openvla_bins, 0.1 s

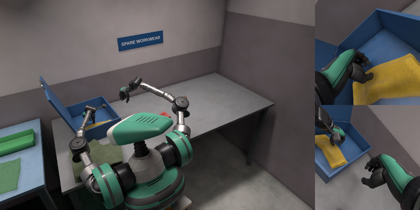R -242 -37 1527, -7 79 61, -78 -42 46, 30, tips 15 24 125, 21 69 125, 4 69 125, -13 70 122, -27 72 109. L -496 122 1576, -1 79 62, 54 53 -66, 30, tips 15 -24 124, 21 -70 126, 4 -69 125, -13 -70 122, -28 -72 109. Base. Camera 1003, -4 -84 -55

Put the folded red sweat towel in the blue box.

128 128 128 128 128 128 78 128 128 128 128 128 128 128 128 128 128 128 128 128 128 128 129 122 123 127 128 128 80 128 128 128 128 128 128 128 128 128 128 128 128 128 128 128 128 128 128
